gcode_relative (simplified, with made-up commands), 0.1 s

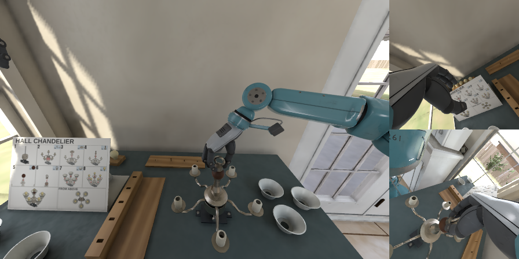R 479 -151 261, 0 -8 -100, -2 100 -8, 17, tips 16 32 124, 21 63 125, 4 64 125. L 539 329 549, 0 0 -100, -100 1 0, 50, tips 15 -14 125, 21 -79 125, 4 -80 126. Base. Head -11 27. Camera 193 -17 547, 87 -17 -46, -19 -98 0

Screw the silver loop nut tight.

T1 G91 G1 X0.0 Y0.4 Z0.0 A0.1 B0.0 C-11.3 S1.9
T2 G91 G1 X0.0 Y0.0 Z0.0 A0.0 B0.0 C0.0 S50.4
